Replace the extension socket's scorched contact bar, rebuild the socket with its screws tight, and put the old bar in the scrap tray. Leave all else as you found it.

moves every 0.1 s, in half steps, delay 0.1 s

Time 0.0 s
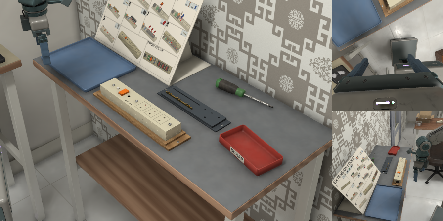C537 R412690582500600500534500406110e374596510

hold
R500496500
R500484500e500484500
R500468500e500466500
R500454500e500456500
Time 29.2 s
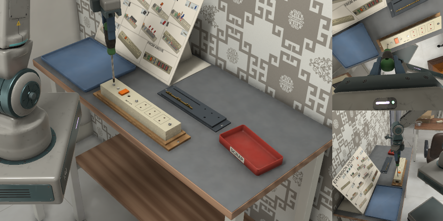C537 R460680588500600500530500404030e424572524

R502498499500620500500
R500500500500620500500e487500506
R500500500500622500500
R499502498500622500500
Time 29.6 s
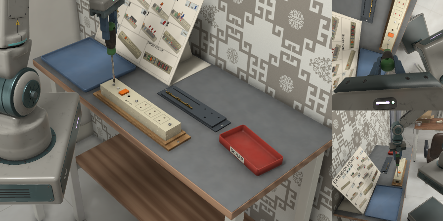C537 R461680588500600500438500422030e422572526

R500506497500614500500
R500512497500572500500
R500516500500520500500
R500510500500456500500
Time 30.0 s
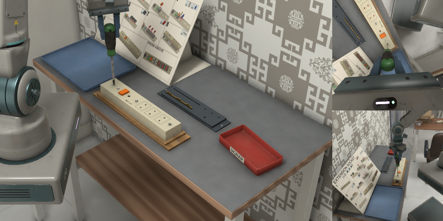C537 R461681588500600500403500474030e421572526

R500506500500408500500
R501506502500382500500
R501506502502378499500
R500506500502376499500
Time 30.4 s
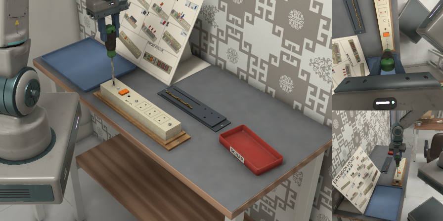C537 R461681588499600499437499422030e423573526

R500506500502376499500
R501506502502376499500
R503506500502378499500
R503506500503376500500
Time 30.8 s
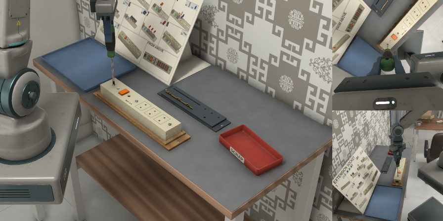C537 R460681588500600499508499400030e424573525

R501506502502376499500
R501506502502376499500
R501506502502378499500
R501506502503376500500
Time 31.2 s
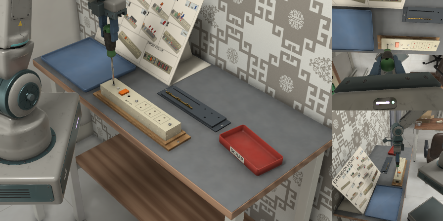C537 R460681588500600499581500442030e426573525

R501506502503376500500
R500506500503376500500e502500499
R500506500503378500500
R498506501502376499500
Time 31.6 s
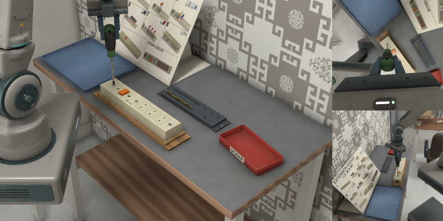C537 R461681588500600499594501535030e427572524

R500506500502376499500
R501506502503376500500
R501506502501378502500
R501506502500376500500
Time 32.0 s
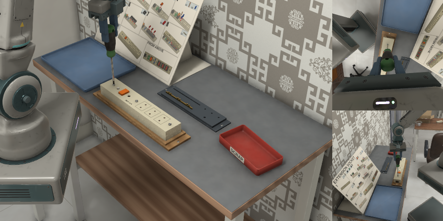C537 R461681588500600500543500590030e429572523

R500506500503384500500
R502506499503424500500
R500506500
hold
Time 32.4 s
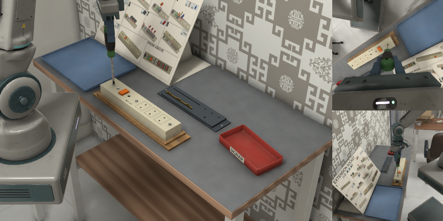C537 R461681588500600500471500596030e430573522

hold
R500496500
R500486500500506500500
R500486500500546500500
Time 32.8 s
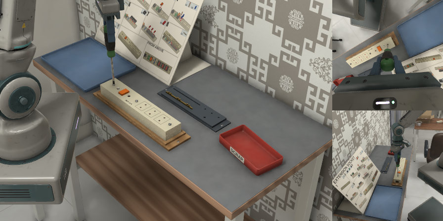C537 R461681588500600500469500595030e430572521

R500492500500592500500
R500498500500616500500
R498500501500620500500
R500500500500620500500
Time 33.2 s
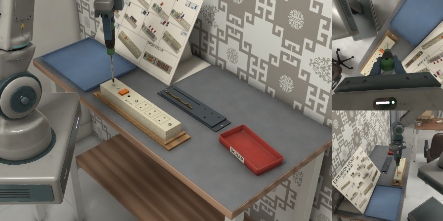C537 R461679588500600500523500597030e429572521

R500500500500620500500
R500498500500620500500
R500498500499620498500
R500500500500622500500
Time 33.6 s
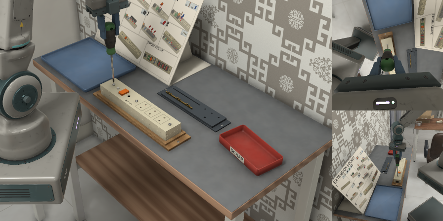C537 R461679589500600500589500546030e427572522

R500500500500622500500
R500500500500620500500e487500506
R500498500500620500500
R498500501500620500500
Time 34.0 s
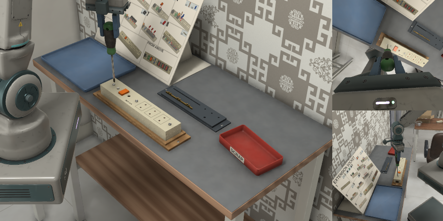C537 R461680588500600500588500452030e425572523

R502500499500622500500
R502500499500622500500
R500498500500620500500
R500498500500620500500
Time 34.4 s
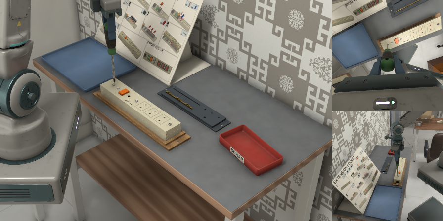C537 R461680588500600500530500405030e424572524

R500500500500620500500
R499500498500622500500
R499500498500622500500
R499502498500620500500
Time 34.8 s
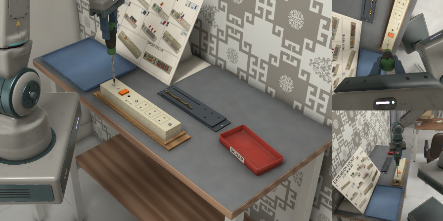C537 R461680588500600500446500416030e423572524

R502506499500612500500e490502510
R502512499500572500500
R500514500500520500500
R500510500500458500500
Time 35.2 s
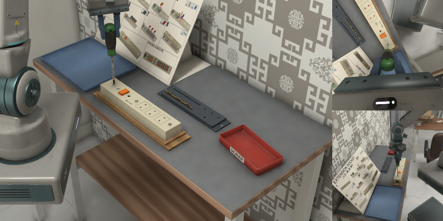C537 R461681588500600500404500474030e422572526

R500506500502408499500
R500506500502382499500
R501506502502378499500
R501506502502376499500
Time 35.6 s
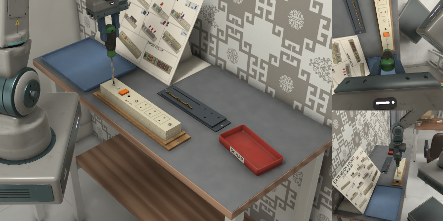C537 R460681588500600500429500430030e423573526

R501506502502376499500
R501506502502376499500
R501506502502378499500
R501506502502378499500
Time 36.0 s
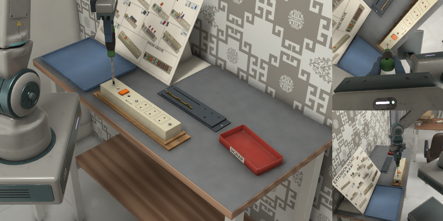C537 R460681588500600499519499402030e425573525

R501506502502376499500
R503506500503376500500
R503506500503376500500
R501506502503376500500
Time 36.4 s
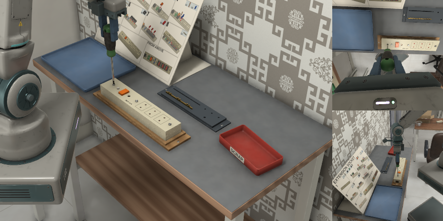C537 R461681588499600499587500451030e427573524

R500506503503376498500
R501506502502376499500
R501506502503378500500
R501506502503378500500
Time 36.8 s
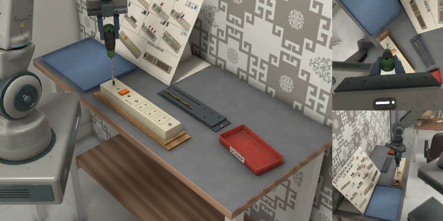C537 R460681588500600499594500535030e429573523

R500506500503376500500
R500506500503376500500
R500506500503376500500
R500506500503376500500e504500499
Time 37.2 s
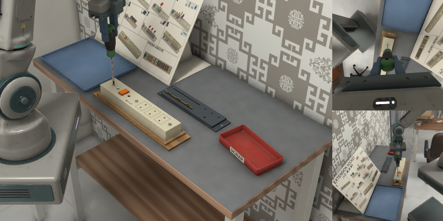C537 R461681588500600500534500594030e431573521

R501506502500384500500
R501506502500424500500
hold
hold
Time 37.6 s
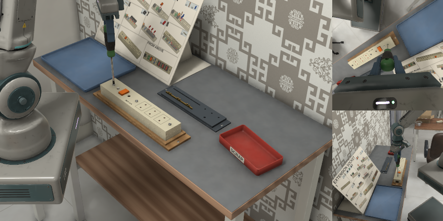C537 R461681588500600499471501596030e431573522

hold
R500496500
R500488500502506499500
R499486498502546499500
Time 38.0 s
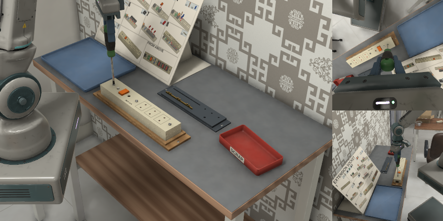C537 R461681588500600500469500595030e431573521

R499492498500592500500
R498498501500616500500
R500500503500620500500
R500500500500620500500
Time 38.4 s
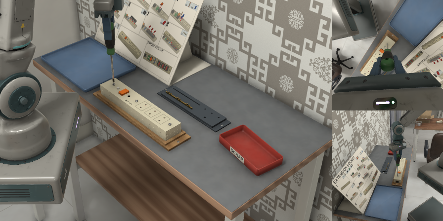C537 R461679588500600500523500597030e429572521

R500498500500620500500
R500498500500620500500
R500500500500620500500
R500500500500622500500
